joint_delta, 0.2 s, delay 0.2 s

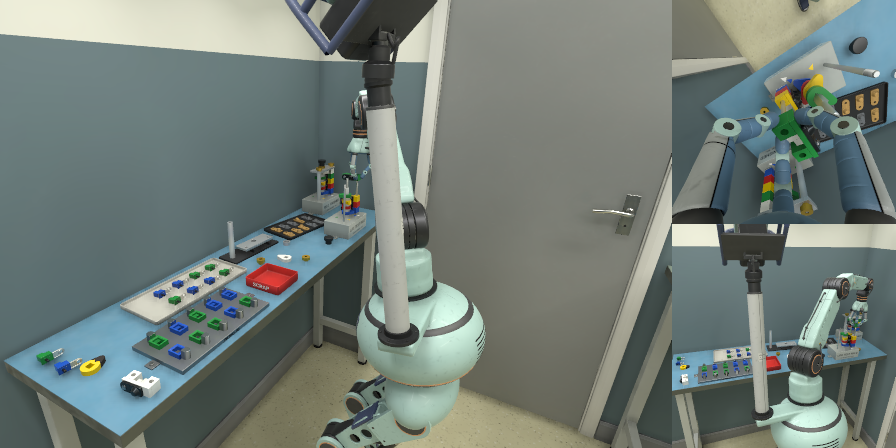R joints 60 35 61 9 83 -89, 306 -498 221, -2 6 -100, 88 48 1, 23, tips 0 -15 145, 19 10 146, -20 9 147. Torso joints 244. Base. Camera -291 897 597, 41 -84 -36, -89 -45 3

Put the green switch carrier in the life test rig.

R499491540504456490485t500507497i486496494m517492491 B500500500
